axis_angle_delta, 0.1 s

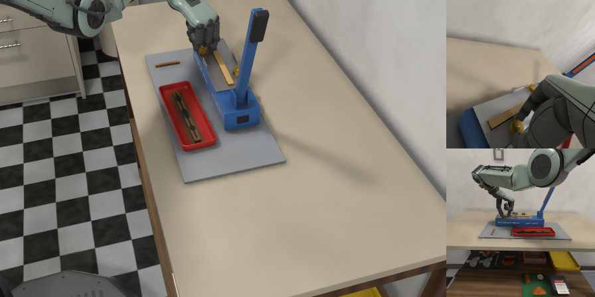R 574 367 93, 2 -3 -100, 47 -88 4, 9, tips 14 35 148, 21 74 149, 8 54 76, -13 52 67. Camera 263 -754 838, 22 69 -69, 95 -31 -1

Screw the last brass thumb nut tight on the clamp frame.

position: 0.0 0.1 0.0; rotation: 0.07 0.13 -0.99 5.5; gripper: 0.0; thumb: 1.1 1.6 -0.4; index: 0.1 -1.1 -0.3; middle: 0.0 0.0 0.0; ring: 0.0 0.0 0.0
